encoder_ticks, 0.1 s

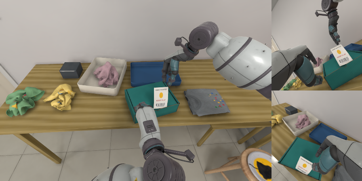R joints 77 51 -46 107 73 -86 40, 682 -206 999, -37 20 -91, 92 21 -33, 14, tips 22 34 153, 23 81 154, 9 54 93. L joints 38 12 -66 134 -58 -99 54, 504 -57 963, 63 13 -76, -75 -16 -65, 32, tips 21 -22 153, 21 -94 154, 9 -54 93. Torso joints 473. Base. Head -5 46. Camera 200 -7 1436, 70 -6 -72, -8 -100 0
2922,2628,1520,3267,2879,1072,2501,14,22,34,153,23,81,154,9,54,93,2480,2189,1292,3577,1388,923,2667,32,21,-22,153,21,-94,154,9,-54,93,473,0,0,2048,1995,2568

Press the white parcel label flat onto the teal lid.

2944,2615,1498,3274,2860,1033,2625,10,22,37,153,23,80,155,9,54,92,2482,2188,1292,3579,1388,923,2664,33,21,-22,153,22,-95,154,9,-55,93,472,0,0,2048,1996,2569
